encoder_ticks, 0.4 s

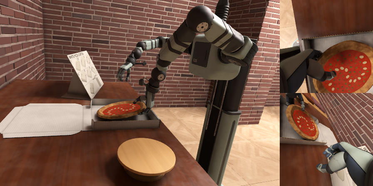R joints 98 79 71 116 35 3 -91, 477 -274 937, 10 9 -99, 81 58 13, 34, tips 13 16 105, 18 62 106, 4 63 105, -11 63 102. L joints 115 14 38 112 28 5 135, 476 53 874, 57 -58 -58, 40 -42 81, 42, tips 13 -16 104, 18 -72 104, 3 -68 105, -10 -68 102. Torso joints 757. Base. Camera 745 879 1207, -30 -91 -29, -95 29 10
3163,2942,2861,3369,2444,2082,1012,34,13,16,105,18,62,106,4,63,105,-11,63,102,3354,2202,2482,3323,2367,2107,3585,42,13,-16,104,18,-72,104,3,-68,105,-10,-68,102,757,0,0,2048

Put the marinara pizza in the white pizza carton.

3164,2941,2861,3369,2444,2083,1012,34,13,16,105,18,62,106,3,62,105,-10,63,102,3341,2131,2483,3247,2434,1981,3614,36,13,-16,104,18,-65,105,3,-63,105,-10,-67,102,757,0,0,2048
